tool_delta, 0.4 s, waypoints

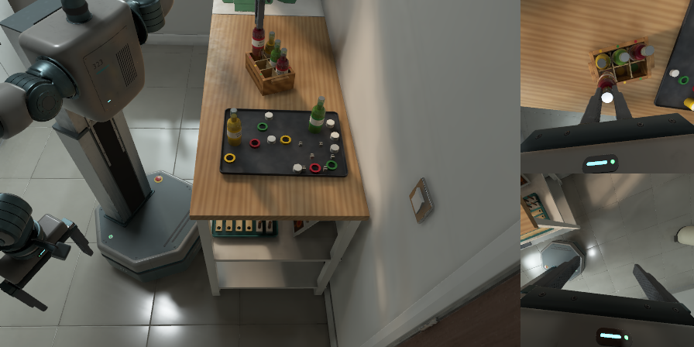R -403 790 289, 0 100 0, -45 0 -90, 128. L 26 838 1400, 0 100 0, 28 0 -96, 24. Base. Camera 1941, 3 80 59, 100 -4 0

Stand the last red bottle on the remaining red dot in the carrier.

R500500500500500500500 L499501547500500500476 B500500500
